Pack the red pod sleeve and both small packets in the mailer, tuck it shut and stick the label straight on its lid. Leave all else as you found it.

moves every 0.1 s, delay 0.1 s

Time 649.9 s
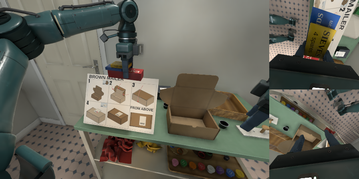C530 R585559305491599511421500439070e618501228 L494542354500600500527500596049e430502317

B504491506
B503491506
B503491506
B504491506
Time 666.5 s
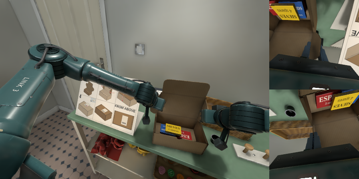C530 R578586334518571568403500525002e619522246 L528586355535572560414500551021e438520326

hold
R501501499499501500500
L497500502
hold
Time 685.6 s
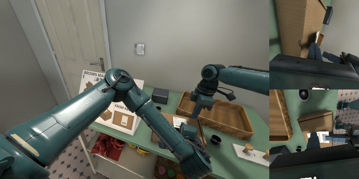C530 R567591340493599492471490405000e592527274 L555599330528543586513410541000e487536320

R482510513495501498500 L500502499
R486509509496500499500
R491505506498500499500
R496502503
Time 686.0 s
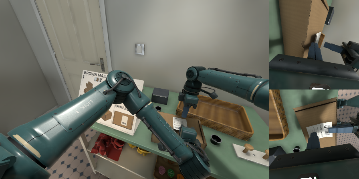C530 R560595345495599485470484406000e581532281 L555600329528543586513410541000e487537320

hold
hold
R501503500
R501506500
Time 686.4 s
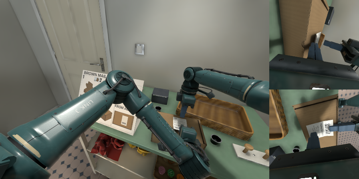C530 R559596345495599485469485406000e580532281 L555600329528543586513410541000e487537320

R500510500
R500514500
R500517500
R500516500
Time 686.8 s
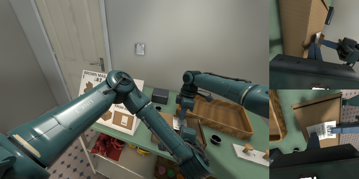C530 R559601345495599485469485406000e580535281 L555600329528543586513410541000e487537320

R500510500
R500504500
R500499500
R499493498
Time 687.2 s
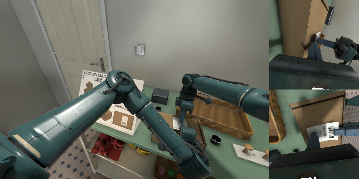C530 R559603345495599485469485406000e580536281 L555600329528543586513410541000e487537320

R497490492
R495491485e515485493
R495497483
R496502484
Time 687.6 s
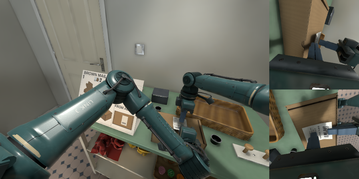C530 R557600340496599486469485406000e586531279 L555600329528543586513410541000e487537320

R497508490
R498510496
R499509500
R500506500
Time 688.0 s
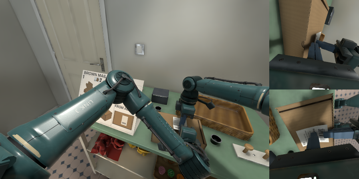C530 R556603338495599485469485406000e588532278 L555601329528543586514410541000e487537320

hold
hold
L500499500501500500515
hold
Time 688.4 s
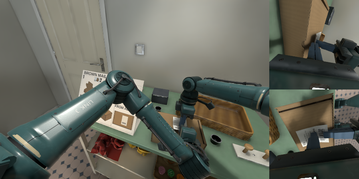C530 R556603338495599486469485406000e588532278 L555600330528543586513410540002e487537320

R500505501 L500499500
hold
L500501499499500500500
L500500499
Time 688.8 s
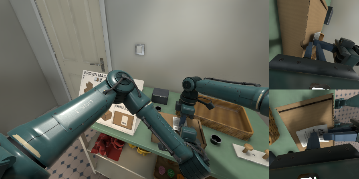C530 R556603338495599485469485406000e588532278 L555600330528542586513409540015e487537320

L500499499
L500497500
L498495497e501494499
L496492489e501492499
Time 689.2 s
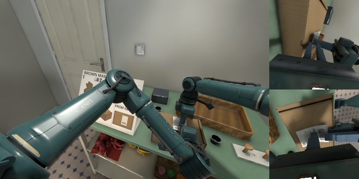C530 R556603338495599485469485406000e588532278 L554598329528542586513409540016e487535320

L492491484498500501500e499493500
L488491485496500502500e496492501
L485492489493500502500
L482494491490500503500
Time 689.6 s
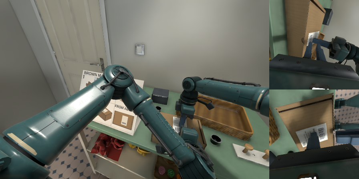C530 R556603338495599486469485406000e588532278 L549594322527548583515412546016e485532321

L479495493488500504500
L478495494488500504500
R500502500 L479495494488499504500
R500498500 L479495493488499504500
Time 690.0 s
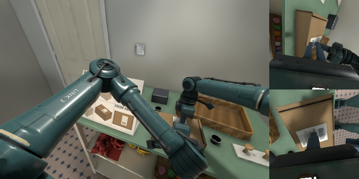C530 R557603338495599486469485406000e588532278 L540592319524564573520423560016e474528325

R499493497 L481496493489500503500
R497489491 L484496495491500503500
R495491485e510488493 L489497497494500502500
R495498482e510491494
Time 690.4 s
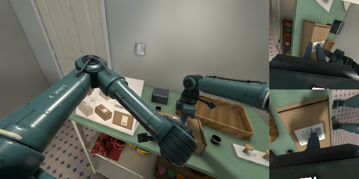C530 R555600334495599486470485406000e591529276 L533590316521574564523433570016e465527327

R495505485e508496495 L499501500
R498510492
R499511497
R500509500 L500500500
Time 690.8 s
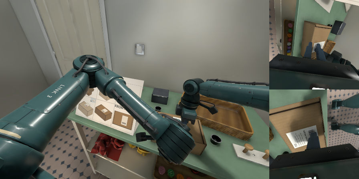C530 R554603330495599486470485406000e593529274 L533590316521574564523433570016e465527327

hold
R500503501
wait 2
R500499501
R500494500
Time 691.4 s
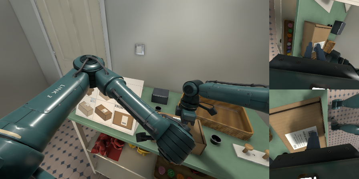C530 R554603330495599485470485406000e593529275 L533590316521574564523433570016e465527327

R502484500
R507475499500500500540 L499499500500500500540
R518472497500500500540 L497496501499500501540
R529471495500500500540e515484486 L495494502498500501540
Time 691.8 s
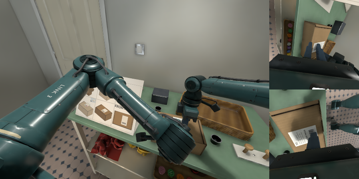C530 R556595329495599486469485406004e596525272 L532590316521574564523433571022e464526327

R537471494500500500540e518485483 L492490502497500501540
R541471494500500501540e518487483 L488486503497500501535
R540473494499500500540e516489482 L487485504497500501500
R536476494499500500535e513492485 L487485504497499501500
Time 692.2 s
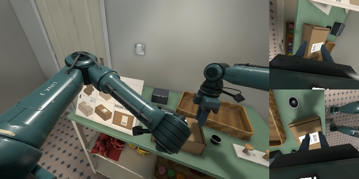C530 R573583327495599486469485406040e604519264 L528585318520577560524436573058e457523327

R525483496e508494490 L487486504496500501500
R515490498 L488487504496500501500
R506496499 L491490503
L495494502499500501500
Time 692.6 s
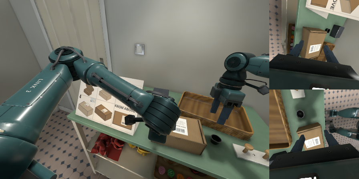C530 R582576325495599485469484406070e606517261 L523579319519581556525441577070e449520327

L498497501
hold
hold
hold
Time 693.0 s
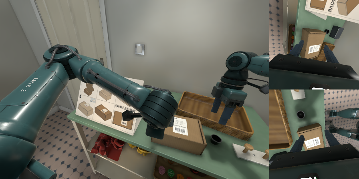C530 R583576325495599485469484406070e606517261 L522577320518581556525441577070e448520327

hold
hold
hold
hold
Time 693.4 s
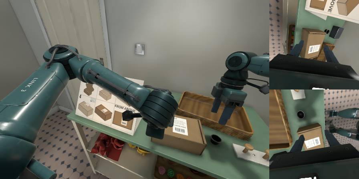C530 R583576325495599485469484406070e606517261 L522577320518581556525441577070e448520327

hold
hold
hold
hold
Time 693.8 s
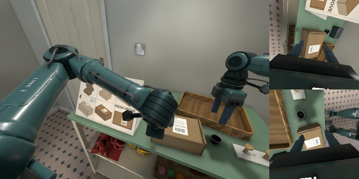C530 R582576325495599485469484406070e606517261 L522577320518581556525441577070e448520327

done
